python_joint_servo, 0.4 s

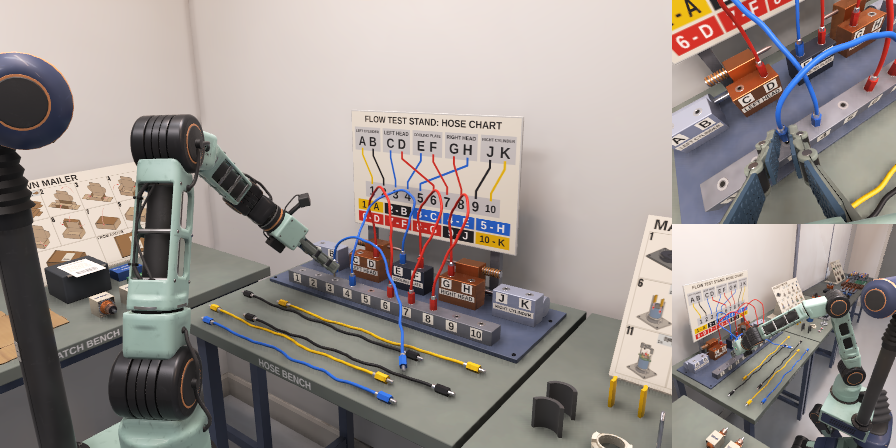R joints -33 17 -1 106 -57 42 91, 597 170 88, 66 -25 -71, -35 -94 1, 14. Torso joints 138. Base. Camera -340 -709 572, 71 64 -29, 66 -75 -4
arm.servo_j([-0.582, 0.299, -0.025, 1.843, -0.988, 0.731, 1.590])
arm.gripper.move(0.014)
torso.move(0.138)
base.move(0.000, 0.000, 0.000)

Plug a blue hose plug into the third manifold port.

arm.servo_j([-0.619, 0.310, -0.049, 1.884, -1.089, 0.717, 1.706])
arm.gripper.move(0.000)
